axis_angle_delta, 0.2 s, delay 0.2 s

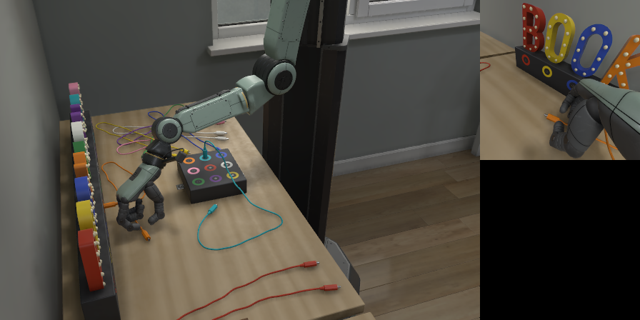R 512 -308 22, 24 24 -94, 72 -70 0, 10, tips 22 36 129, 24 77 131, 8 52 90, -13 48 79. Base. Camera 1377 190 840, -81 -22 -53, -26 97 -1

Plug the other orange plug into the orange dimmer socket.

position: 0.9 0.3 -2.0; rotation: -0.02 0.00 -1.00 0.5; thumb: 0.0 0.0 0.0; index: -0.1 0.0 0.0; middle: 0.0 0.0 0.0; ring: 0.0 0.0 0.0
